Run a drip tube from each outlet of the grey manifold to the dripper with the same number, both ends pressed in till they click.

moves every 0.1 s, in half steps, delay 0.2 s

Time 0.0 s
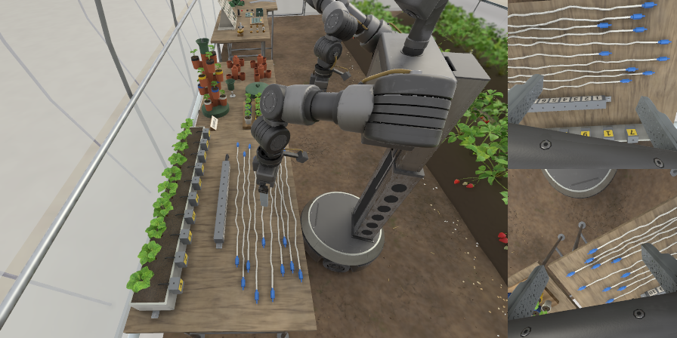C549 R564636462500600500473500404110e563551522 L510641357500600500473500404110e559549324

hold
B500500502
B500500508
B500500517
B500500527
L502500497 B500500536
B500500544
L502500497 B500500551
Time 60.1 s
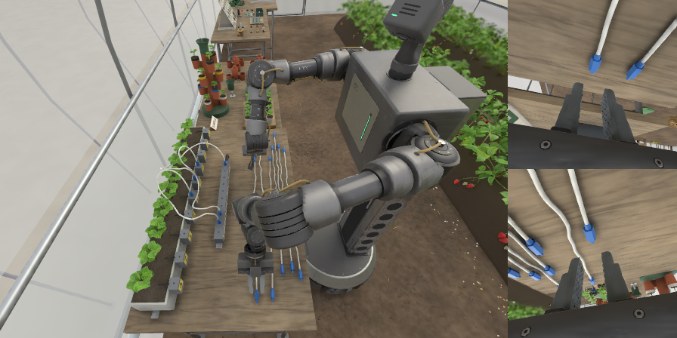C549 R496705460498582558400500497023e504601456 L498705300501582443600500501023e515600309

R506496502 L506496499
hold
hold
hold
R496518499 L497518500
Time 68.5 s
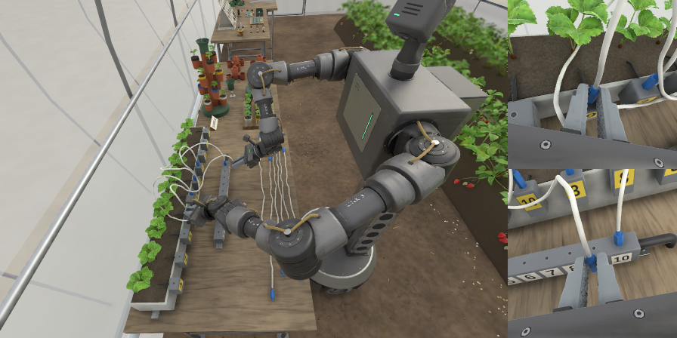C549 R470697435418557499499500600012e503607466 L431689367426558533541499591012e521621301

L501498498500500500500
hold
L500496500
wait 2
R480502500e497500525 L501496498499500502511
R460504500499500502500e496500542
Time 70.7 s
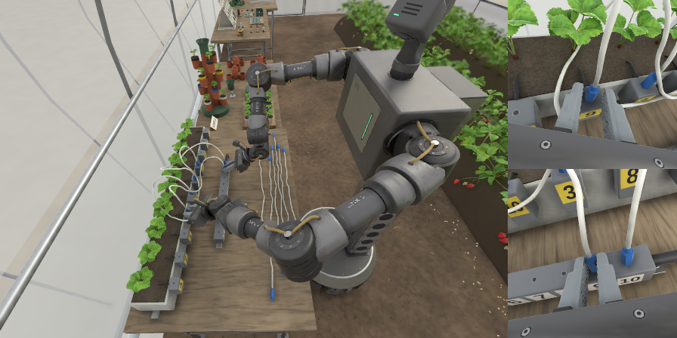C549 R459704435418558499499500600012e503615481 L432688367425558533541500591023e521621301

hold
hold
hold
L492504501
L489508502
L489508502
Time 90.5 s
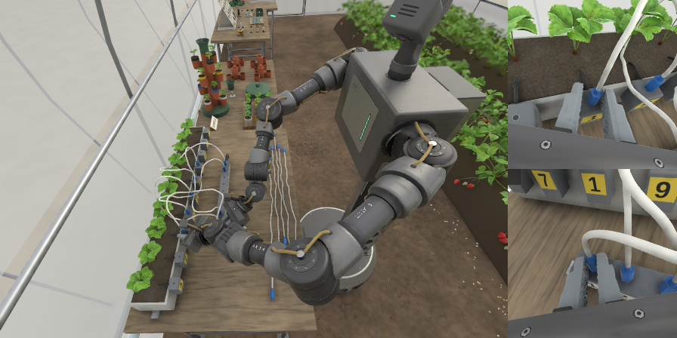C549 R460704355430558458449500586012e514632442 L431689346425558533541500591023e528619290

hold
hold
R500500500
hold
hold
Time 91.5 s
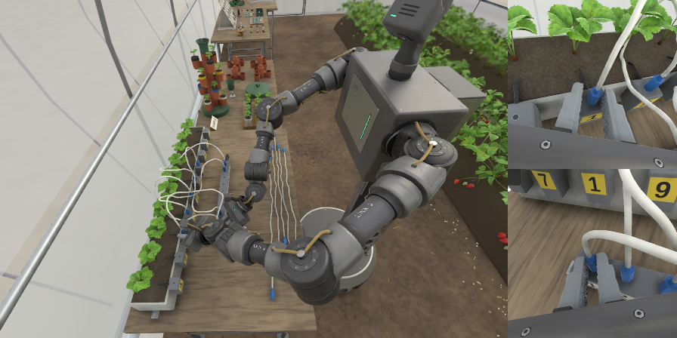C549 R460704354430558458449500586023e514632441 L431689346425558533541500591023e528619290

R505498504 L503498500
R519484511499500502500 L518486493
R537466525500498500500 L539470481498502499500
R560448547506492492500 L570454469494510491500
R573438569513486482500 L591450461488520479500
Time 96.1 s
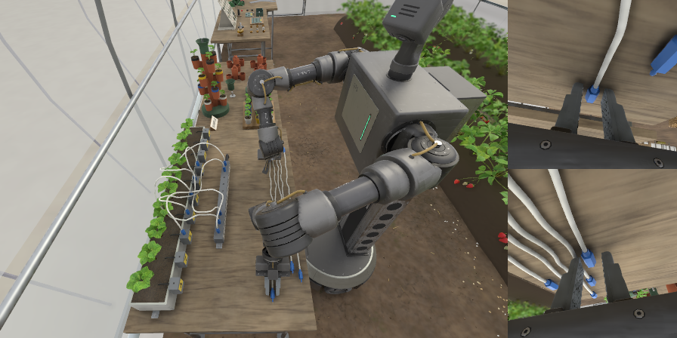C549 R514714462502582558400500503023e504609456 L511716302498581442600500497023e515609309

R500508500
R500512500 L500500500
R500510500
hold
R500502500500500500477 L500500500500500500477
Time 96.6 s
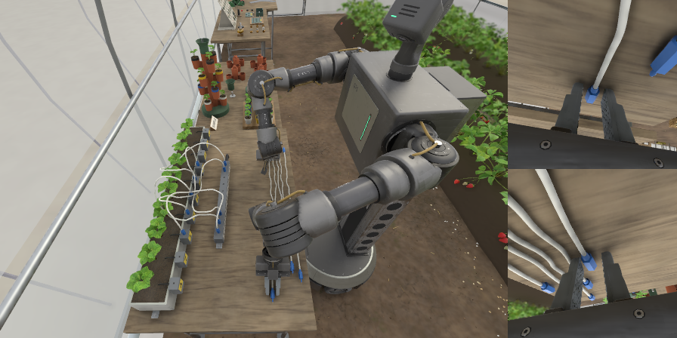C549 R512716462502582558400500503023e505610456 L511716302498582442600500497023e515609309

hold
hold
hold
hold
hold
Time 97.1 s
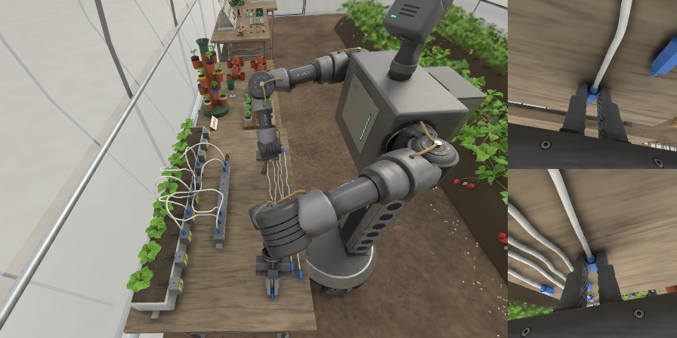C549 R512716462502582558400500503012e505610456 L511716302498582442600500497012e515609309

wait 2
R503484500 L500484500
R504462498497502500500 L500462503503500500500
R500428493492506501500 L500428510507494500500
R500400487487510500500 L501400518513486500500
R500384480479516502500 L500384537522476501500e527390463
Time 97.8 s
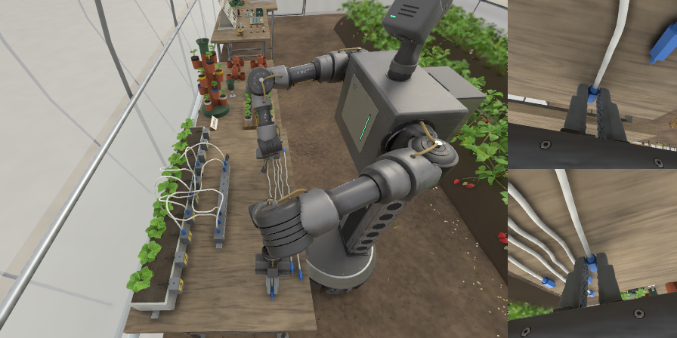C549 R513709461502583556400500504012e504604458 L511709302499583444600500498012e516603306

R499384477473520503500 L500382554529470501500
R491388481468524503500e514386600 L494386572534466505500
R480396487465524504500 L487396585535464506500
R460406493462526507500 L472408599536460509500
R444422498463526510500 L458422608536460512500
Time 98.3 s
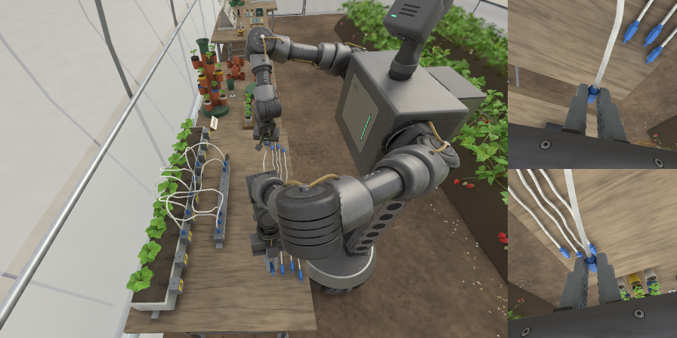C549 R510680456507594533402500521012e506575480 L510680317507594467597501524012e525577297

R428438504464526511500 L441436613535462513500
R415448504465526514500 L432448616535462516500
R409462505467526515500 L427462615531464518500e488494523
R406472503468526516500 L424472616530464520500e480502530
R402482505470524517500 L420482618529464524500e474510538
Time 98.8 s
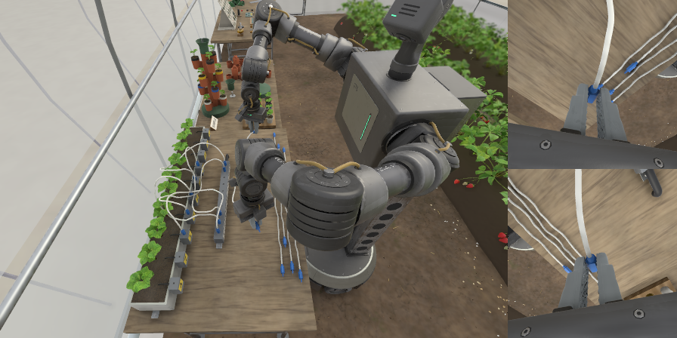C549 R492664456500600501410500544012e514568507 L495664346501600499583500556012e526571299

R398490504470524520500 L415492619528462526500
R398498504469526522500 L414498616526462529500
R398500504471526523500e507536540 L414502616523464529500
R396502503471526526500e505538534 L414502616523462532500
R398504500470528527500 L416502614521460535500
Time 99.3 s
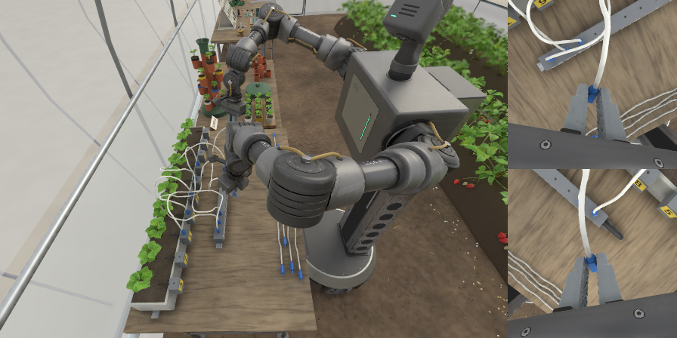C549 R466661457481595476422500563012e517575519 L474661376476595518560500580012e518576312

R404512496470530530500 L419504609520456540500
R411524496469530535500 L425506601518454543500
R431544496471530539500 L442510579513452547500
R452562497473532540500 L461514553510454547500
R479570495475530537500 L481514526507456545500
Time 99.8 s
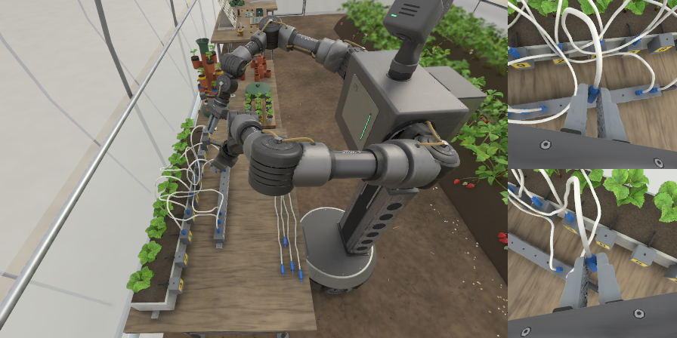C549 R442666457449577463441500581012e517591527 L455662402439578516525500597012e509584335

R496570495479526535500e513594520 L494514508503462540500
R505558496489516522500 L500510500500478527500
R507546498496508509500 L501508498
R504524495
hold
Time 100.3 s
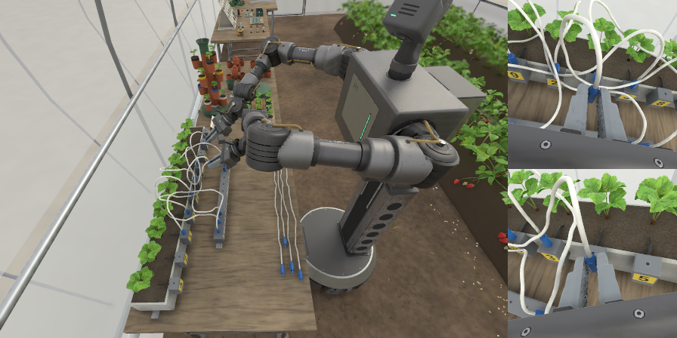C549 R439681458426558465457500590012e519610531 L452665406418558500500500600012e508592353

hold
hold
L502500501500498500500
hold
R490502493
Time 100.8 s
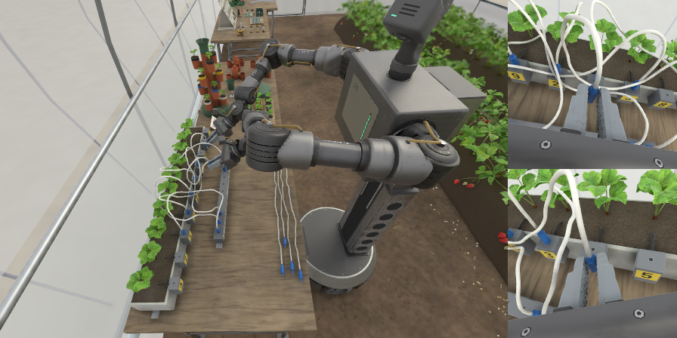C549 R440682457426558465457500590012e519611530 L452665405418558499499500600012e508592353

R472502484498498499500
R461504479 L509502502
R458504479 L524504505e504486518
R467506483 L548508516e508474546
R483506490 L573514526e517464582
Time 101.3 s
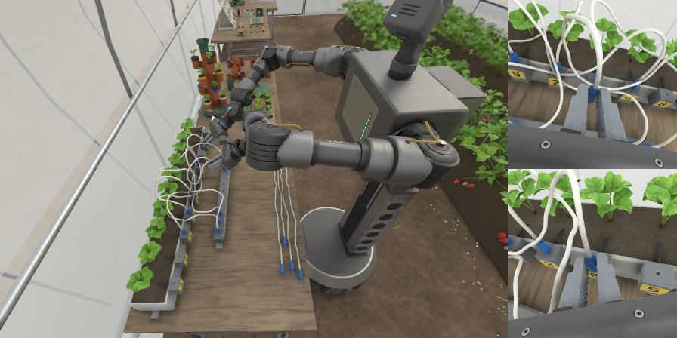C549 R433683453427558464456500590012e516612525 L455666406419558499499500600012e508592355

R494508498 L579532541e525474608
R500510500 L564550552e525510608
R500516500 L539566559e519550586
R498526499501500498500 L518582556e511582563
R497530500502500497500 L506588546e509588542
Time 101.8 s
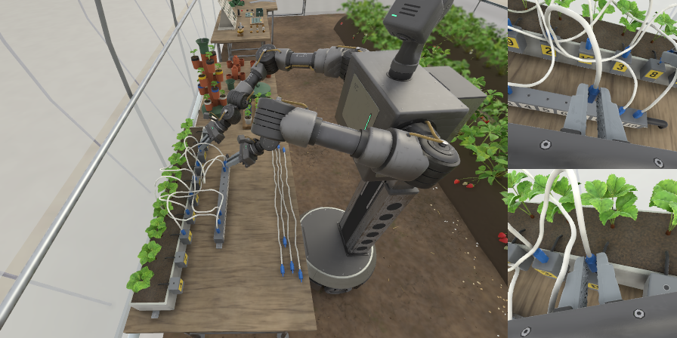C549 R430686452427558464456501590012e514614522 L470676417418558499499500600012e513592378

R500534500504500495500 L499588534e506600512
R499542502503500492500 L497576520501500498500e501594488
R500548503504500491500 L494560508e500574480
R500550503506500489500 L492536501e499544482
R500550503 L492518501
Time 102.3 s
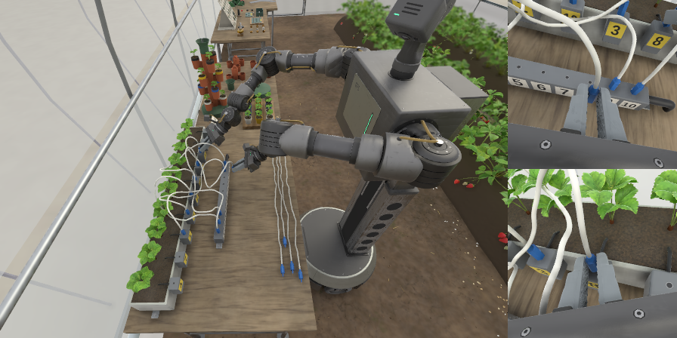C549 R430688452427558464457501590012e514616521 L472695425419558498498500600012e514614381

hold
hold
hold
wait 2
L490504500
L487506500
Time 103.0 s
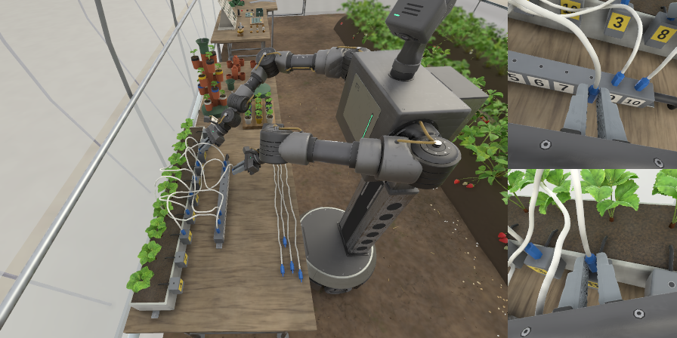C549 R430689452427559465457500590012e514617520 L471697425419558499498500600012e514617380

hold
L492506501
hold
hold
R502526501502498494500
R502512501501498498500
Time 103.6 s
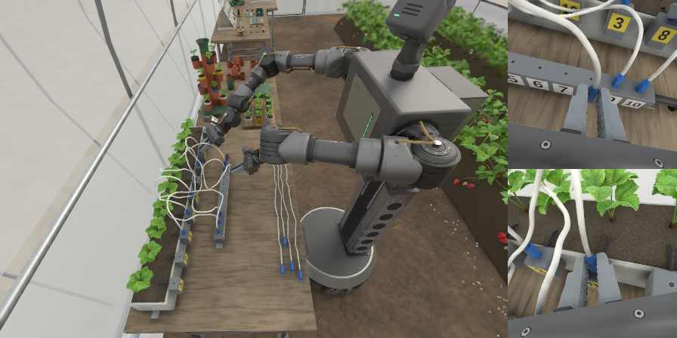C549 R430689452427559465457500590012e514617520 L471697425419558499498500600012e514617380

R501504498500500500500
R501498498500500500500
R501496498
hold
hold
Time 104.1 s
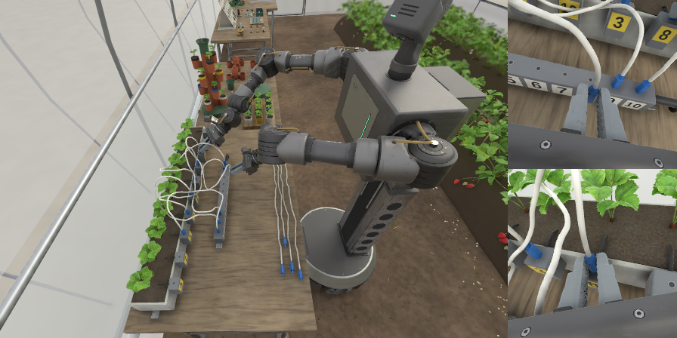C549 R430689452427558464456500590012e514617521 L470698425419558499498500600012e514617380

R501496498500500500511 L481500499499500502500e497508488
L462502497e493514475
L454504496e491512471
L458504496e493510475
L471508499e495514479
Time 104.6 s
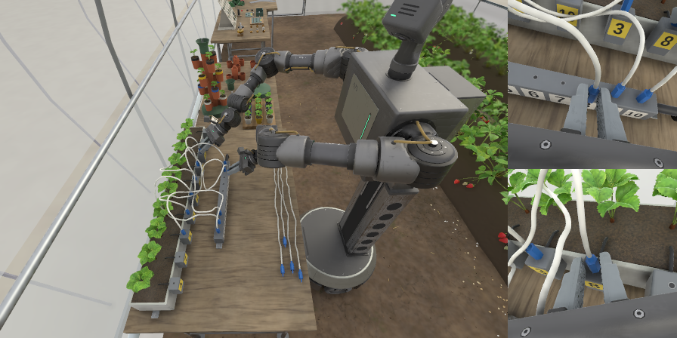C549 R430689452427558464456500590023e514616521 L463698425419558498498501600012e513619376

L487510500500502500500e500514487
L496512499e500514490
L498514499e502516491
L501520498501500498500e505522494
L503526500501500496500e503522492
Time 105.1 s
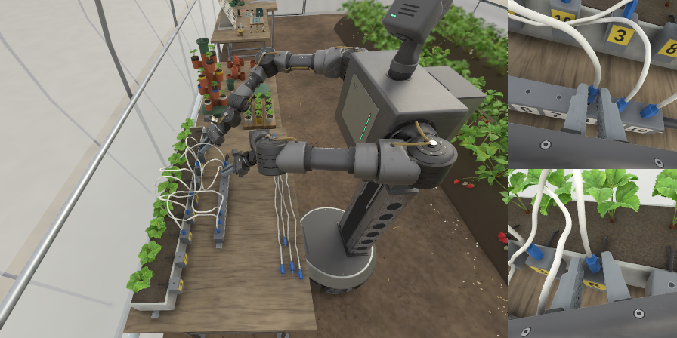C549 R430689452427558464456500590023e514616521 L459701424419558499499501600012e513622373

L501528498499500494500e505524494
L502532497500500493500e503520492
L502536497500500490500e504518495
L502538497
hold
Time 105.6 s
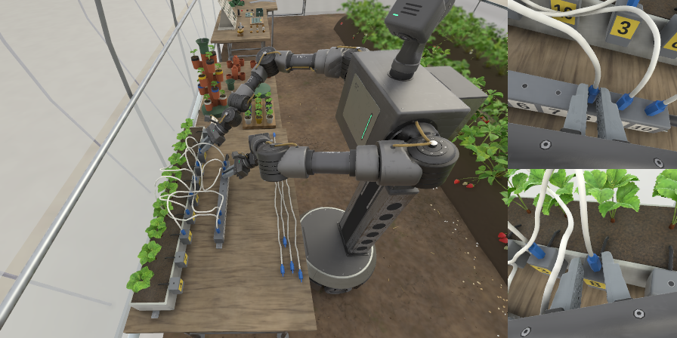C549 R431688452427558464456500590023e514616521 L459704424419558499498500600012e514626371

hold
hold
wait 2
R492506501
R489508502
hold
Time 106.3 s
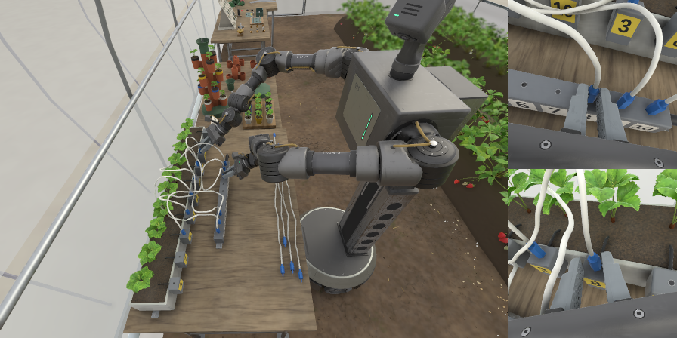C549 R431688452427558464456500590023e514616521 L459704425419558499498500600012e514627371

hold
R493506500
hold
hold
L501524496499502492500
L501512498499502494500
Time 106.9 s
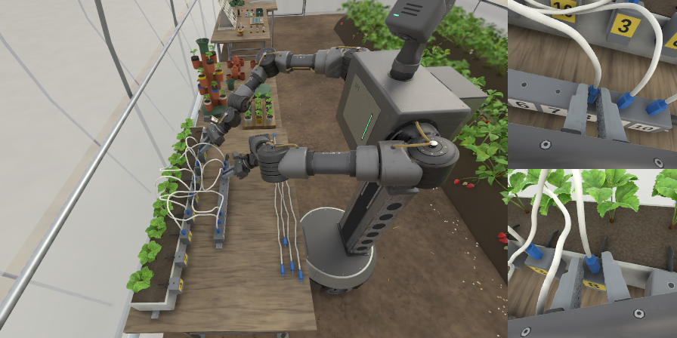C549 R430689452427558464456500590023e514617521 L459704425419558499498500600012e514627371

L501504498498500499500
L501498498500500500500
L501496498499500502500
hold
R503498500
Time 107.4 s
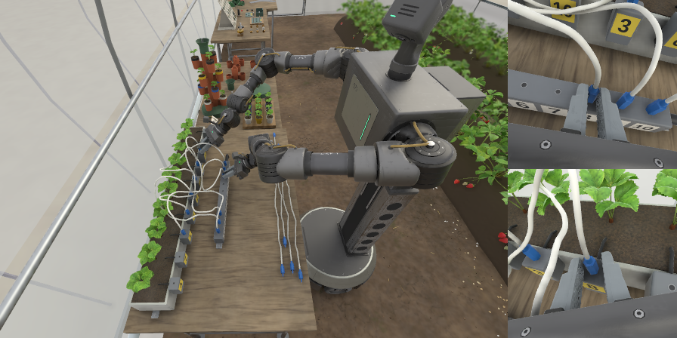C549 R429690452427558464456500590023e514617521 L459704425419558499499500600012e513627371

hold
L501498498500500500500
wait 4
L501500498500500500500
hold
hold
hold
L500500500
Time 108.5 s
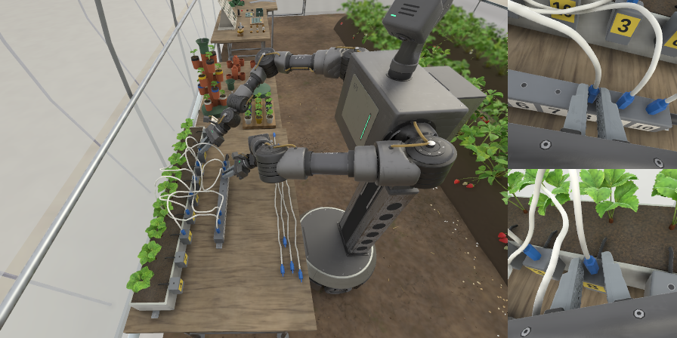C549 R429689452427558464456500590023e514617521 L459704425419558499499500600012e513626371

hold
hold
hold
L500500500500500500511
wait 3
R502498501 L504498498
R515488506 L520484497
R532476514500498500500 L539468494
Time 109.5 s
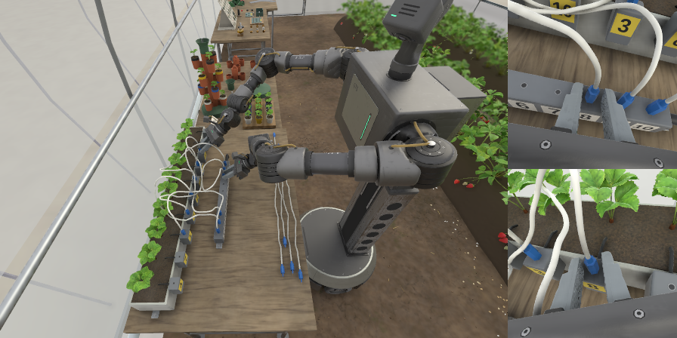C549 R429689452427558464456500590023e514617521 L459704425419558499499500600023e513626371

R559460524503492492500 L565450479499508492500
R583452532509486484500 L583436459499520482500e477460433
R597456534516478475500 L578436431497532470500e467400403
R601470532523470465500 L572448406494538461500e469364373
R597482534529466461500 L566470387489542454500e489386340
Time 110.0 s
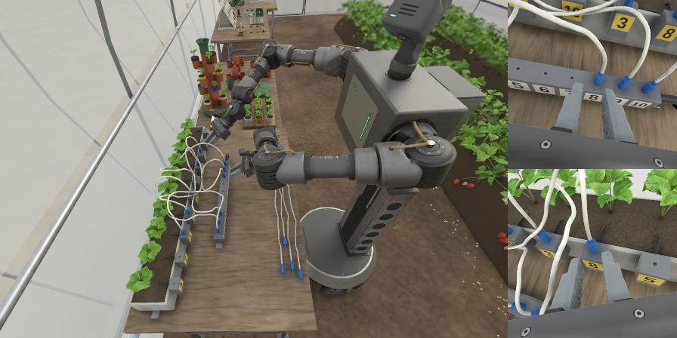C549 R443681458434564462450500587023e521605533 L474693419424565507509500600023e509618357

R590492537531466461500 L563486385486546452500
R589500538533466462500 L559498387481548451500
R586504539535466463500 L555502392479548455500
R585508536537466467500 L553504395476548458500
R585514533539466471500e479452457 L550506395473548460500
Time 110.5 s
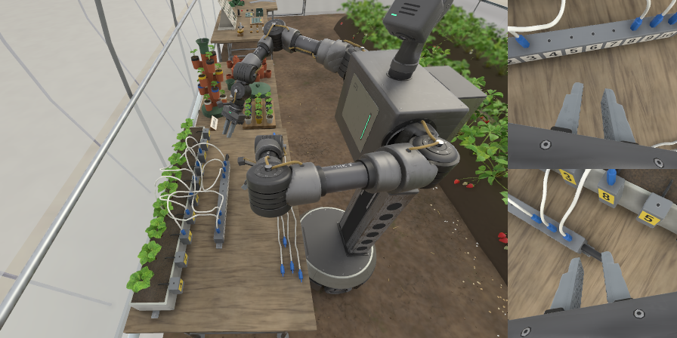C549 R467678467469589468427499569023e522589534 L489687391460590519546501589023e511599319

R586520529540464473500 L551508394467548461500
R584522525542466474500 L551506394465548464500e508462489
R585524523545466476500 L552506392462548467500
R586526521547466480500e459494420 L551506391460548470500
R586526521546466484500 L551506391457548474500e493472527
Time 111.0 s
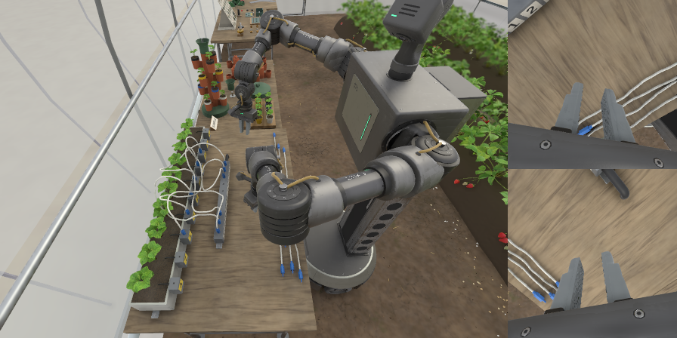C549 R488682474498600496410500544023e516581521 L502689364497600502579501561023e515591310

R589528521545464486500 L554506386455548477500e490468537
R591536522547466490500 L557508383453546483500e487480540
R587548520548466493500 L557518383452546487500e483494550
R571564515546468494500e463576355 L549544397456544490500e475532564
R550574510540472497500e478582352 L535566419462538494500e472570569
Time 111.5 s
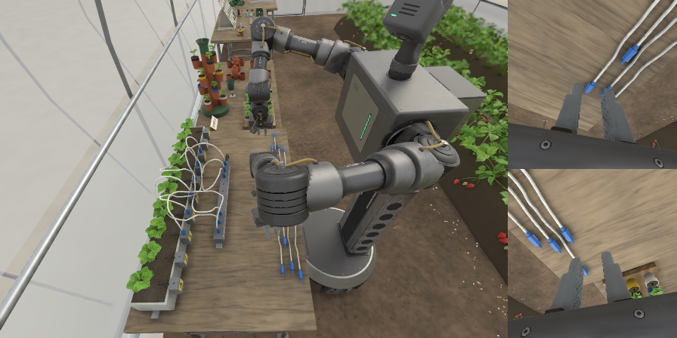C549 R511690480504593536401499514023e505586495 L516691336508593463597501524023e513586318

R525566506524484498500e492560387 L520566453475524497500
R509544502510494500500 L507548483
R502522501 L504526498
hold
hold
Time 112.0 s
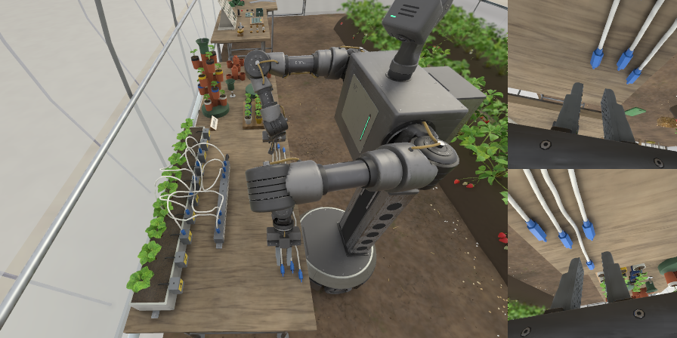C549 R520705481498582558400499498023e502600472 L522704321501582442600500502023e509600328

hold
hold
hold
R502498501
R504496501 L504496501
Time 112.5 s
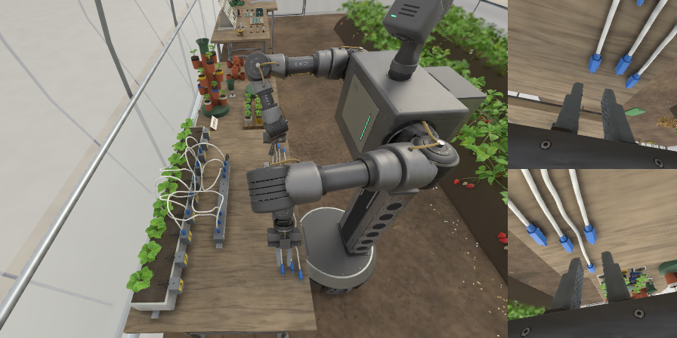C549 R520705482498582557400499498023e502600472 L522705321501582442600500502023e509600328

R506496499 L506496499
hold
hold
hold
R494518501 L496518502
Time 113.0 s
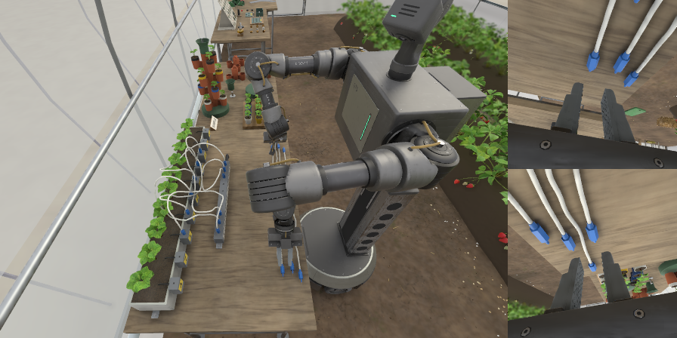C549 R520705482498582557400499498023e502600472 L523704321501582442600500502023e509600328

R489536502500502500500 L492538504
R489546502 L493548502
R492544501 L496548502
R497528500 L499538502
R498510499500500500500 L500526500
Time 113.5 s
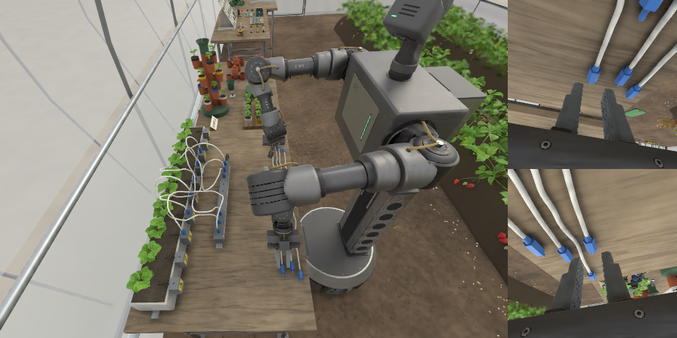C549 R519712482499582557400500499023e502607472 L521712322501582442600500502023e509608329

R494500501
R490500500 L502504501
R490502500
R496504499
R500508500
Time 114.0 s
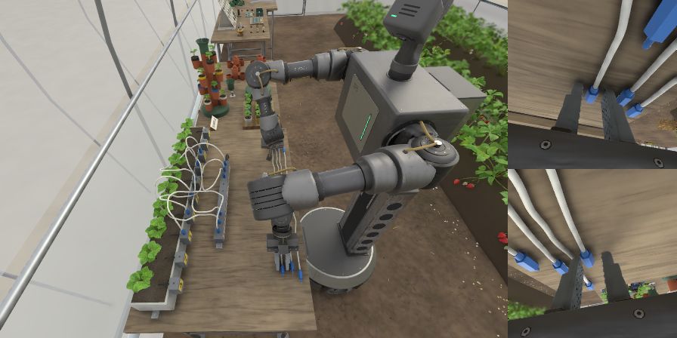C549 R517714482499582557400500499023e502608472 L521716322501582442600500502023e509611329

R500512500
hold
R500504500
hold
R500502500500500500477 L500500500501500498477
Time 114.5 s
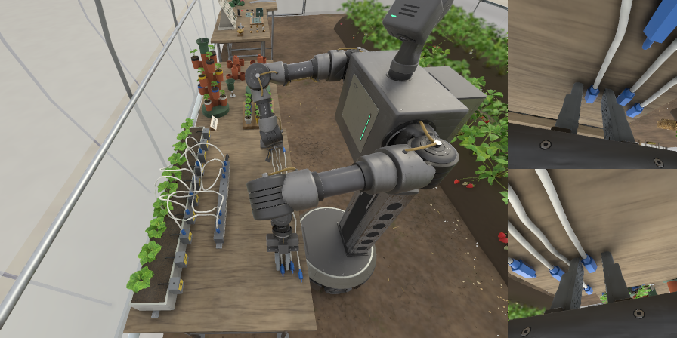C549 R517716482499582558400500499023e502610472 L521716322501582442600500502023e509611329

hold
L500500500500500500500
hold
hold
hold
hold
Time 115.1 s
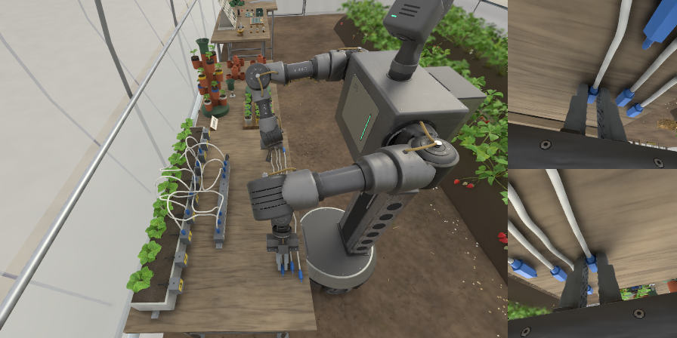C549 R517716482499582558400500499012e502610472 L521716322501582442600500502012e509611329

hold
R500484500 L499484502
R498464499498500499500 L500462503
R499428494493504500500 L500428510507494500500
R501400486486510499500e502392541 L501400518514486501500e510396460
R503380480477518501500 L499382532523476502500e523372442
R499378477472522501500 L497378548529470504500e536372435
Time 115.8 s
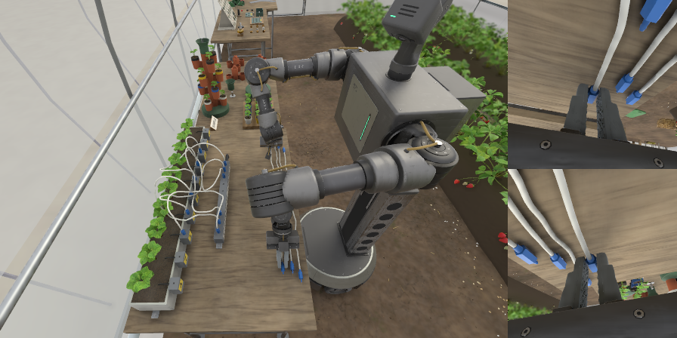C549 R516706481500584555400500500012e502596477 L521706323502584445600500504012e510598325

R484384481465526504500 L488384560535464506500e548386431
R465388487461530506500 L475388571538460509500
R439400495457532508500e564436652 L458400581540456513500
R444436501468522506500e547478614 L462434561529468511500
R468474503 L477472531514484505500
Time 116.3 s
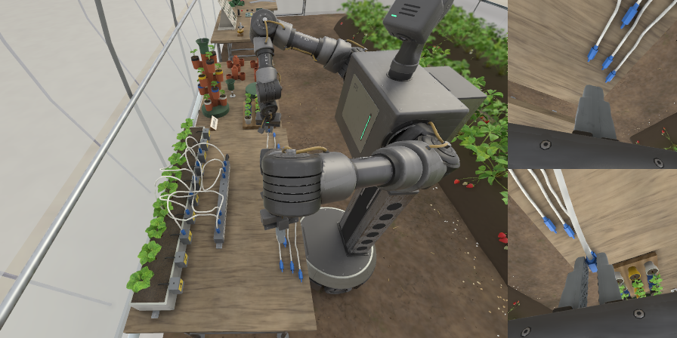C549 R512676476506596528402499522012e513568506 L518677337509596473594501533000e521570308

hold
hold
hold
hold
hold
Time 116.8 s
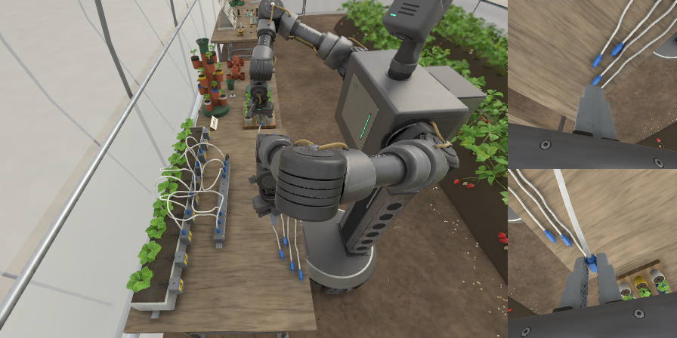C549 R506671476505598517404500529012e516568513 L513671343508598483590500543000e523568306

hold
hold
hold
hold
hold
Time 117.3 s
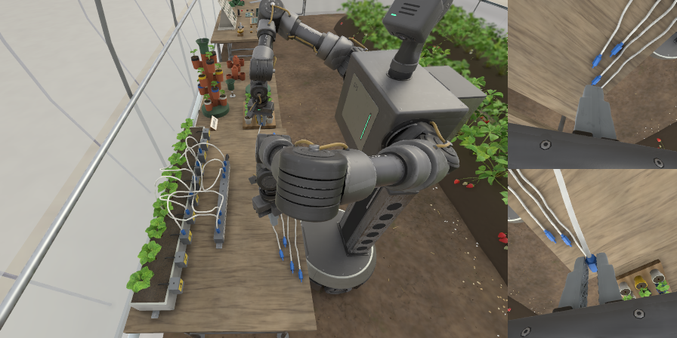C549 R506671476505598517404500529012e516568513 L514671343508598483590500543000e523568307

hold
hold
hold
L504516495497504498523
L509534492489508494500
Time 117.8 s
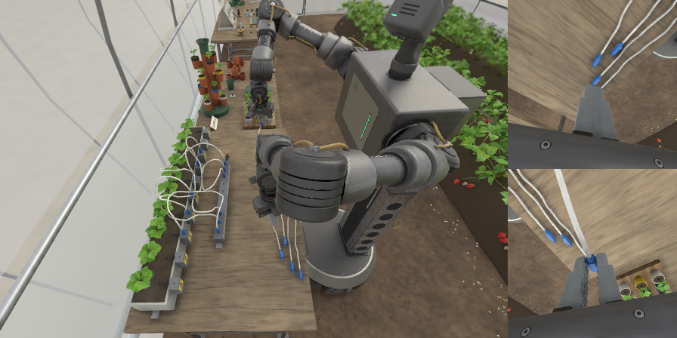C549 R506671476505598517404500529012e516568513 L514671343508598483590500543000e523568307

L514560488479512492500
L516580485471518489500
L519592481465522487500
L520592480464524488500
L519584481466522492500e464586603
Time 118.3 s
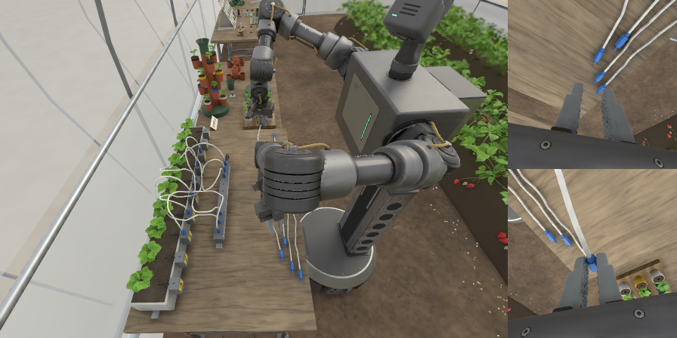C549 R506671476505598517404500529012e516568513 L517684340512594467594500533023e513581321

L519578481470520493500
L515558486478514496500
L509538492
L504516495497502500500
hold
